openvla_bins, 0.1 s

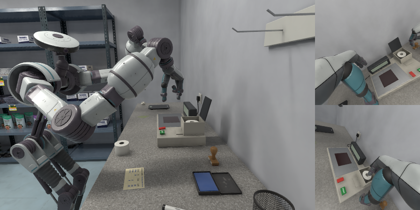R 72 -40 830, -6 96 26, 78 -12 62, 49, tips 22 10 153, 21 105 155, 8 54 93. L -24 -257 1138, 3 98 22, -100 3 0, 119, tips 21 14 152, 30 -130 154, 6 -130 154. Camera 419, -3 -98 -22

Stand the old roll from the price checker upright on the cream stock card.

143 131 138 129 122 128 107 128 128 128 128 128 128 128 128 128 128 128 128 128 128 128 255 128 128 128 128 128 128 128 128 128
